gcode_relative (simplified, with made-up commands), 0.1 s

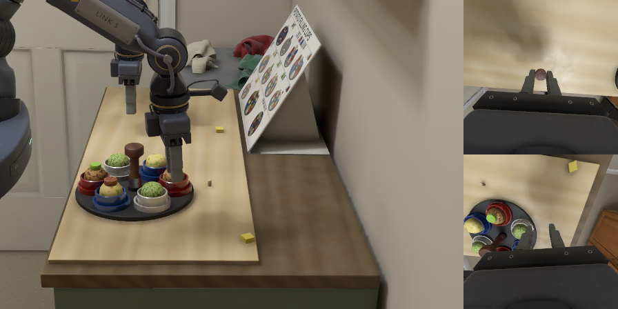R 509 -282 120, 6 2 -100, 21 -98 0, 33. L 397 171 80, -1 1 -100, -1 -100 -1, 23. Base. Camera 531 -1518 682, 6 92 -39, 100 -5 3

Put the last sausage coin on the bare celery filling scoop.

T1 G91 G1 X18.9 Y-8.7 Z-0.6 A-0.1 B0.3 C2.3 S33.5
T2 G91 G1 X5.9 Y-22.8 Z4.2 A0.0 B0.0 C0.0 S21.3
